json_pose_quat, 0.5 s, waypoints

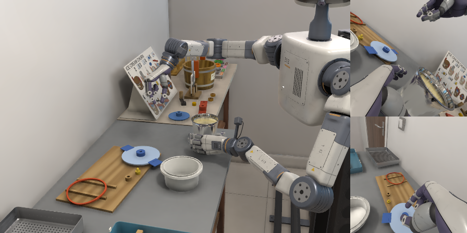R 560 -229 251, 1 38 -93, 99 11 5, 7, tips 15 31 124, 15 62 126, 6 44 75, -10 40 66, -21 39 60. L 370 -215 84, -12 -97 -20, -99 12 0, 96, tips 15 20 119, 21 -112 120, 4 -113 122, -13 -113 119, -28 -111 98. Base. Camera 843 1175 799, -22 -89 -40, -97 25 -3
{"right": {"position": [0.560, -0.229, 0.251], "rotation": [0.125, -0.653, -0.733, -0.146], "gripper": 0.007, "thumb": [0.015, 0.031, 0.124], "index": [0.015, 0.062, 0.126], "middle": [0.006, 0.044, 0.075], "ring": [-0.010, 0.040, 0.066], "little": [-0.021, 0.039, 0.060]}, "left": {"position": [0.370, -0.215, 0.084], "rotation": [0.473, 0.515, -0.581, 0.418], "gripper": 0.096, "thumb": [0.015, 0.020, 0.119], "index": [0.021, -0.112, 0.120], "middle": [0.004, -0.113, 0.122], "ring": [-0.013, -0.113, 0.119], "little": [-0.028, -0.111, 0.098]}, "base": [0.000, 0.000, 0.000]}

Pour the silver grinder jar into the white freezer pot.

{"right": {"index": [0.015, 0.063, 0.126]}, "left": {"position": [0.366, -0.255, 0.076], "rotation": [0.471, 0.517, -0.578, 0.420], "thumb": [0.015, 0.018, 0.119], "index": [0.021, -0.112, 0.121], "little": [-0.028, -0.110, 0.098]}}
